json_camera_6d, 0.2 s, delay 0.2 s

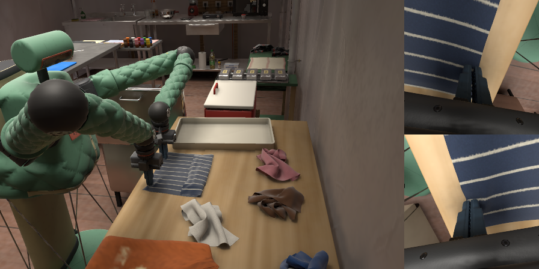R -203 182 1270, 4 89 46, 98 5 -19, 1. L -166 94 1434, 5 89 45, -98 -5 19, 4. Base. Camera 746, -4 -89 -46
{"right": {"position": [-0.203, 0.182, 1.270], "rotation": [0.193, -0.459, 0.867, 0.980, 0.052, -0.191], "gripper": 0.001}, "left": {"position": [-0.166, 0.094, 1.434], "rotation": [-0.189, 0.453, -0.871, -0.981, -0.046, 0.189], "gripper": 0.004}, "base": [0.000, 0.000, 0.000]}

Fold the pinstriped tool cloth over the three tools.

{"right": {"position": [-0.203, 0.184, 1.271], "rotation": [0.192, -0.457, 0.868, 0.980, 0.051, -0.190], "gripper": 0.000}, "left": {"position": [-0.168, 0.089, 1.443], "rotation": [-0.190, 0.453, -0.871, -0.981, -0.047, 0.189], "gripper": 0.022}, "base": [0.000, 0.000, 0.000]}
